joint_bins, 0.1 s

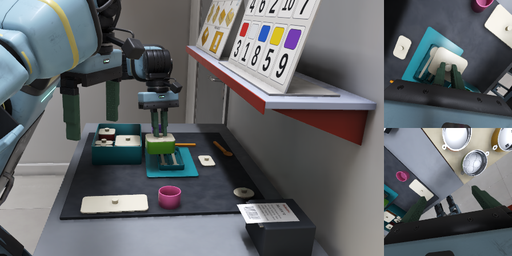R joints 157 73 -86 126 127 -115 89, 311 -332 1140, -1 0 -100, -45 -90 1, 110. L joints 117 35 -78 113 93 -90 9, 457 90 981, 6 -18 -98, -94 -35 1, 15. Torso joints 390. Base. Camera 375 -954 1330, 16 94 -30, 99 -15 5

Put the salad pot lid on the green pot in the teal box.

128 128 128 128 128 128 128 255 127 146 131 140 132 128 120 0 129 128 128 128
